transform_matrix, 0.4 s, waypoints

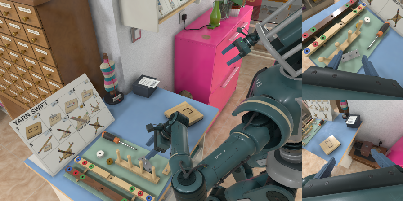R 399 -290 237, 59 49 -64, 64 -77 0, 110. L 402 384 108, 47 38 -80, 63 -78 0, 59. Base. Camera -50 834 909, 52 -57 -64, -77 -64 -6
right matrix: 0.490 0.643 0.588 0.399 0.416 -0.765 0.491 -0.290 0.766 0.004 -0.643 0.237; gripper: 0.110
left matrix: 0.623 0.628 0.466 0.402 0.500 -0.778 0.380 0.384 0.601 -0.004 -0.799 0.108; gripper: 0.059
base: 0.000 0.000 0.000

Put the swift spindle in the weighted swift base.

right matrix: 0.491 0.643 0.588 0.399 0.416 -0.766 0.490 -0.290 0.765 0.004 -0.644 0.237
left matrix: 0.624 0.626 0.467 0.401 0.500 -0.780 0.377 0.384 0.600 -0.002 -0.800 0.097; gripper: 0.041
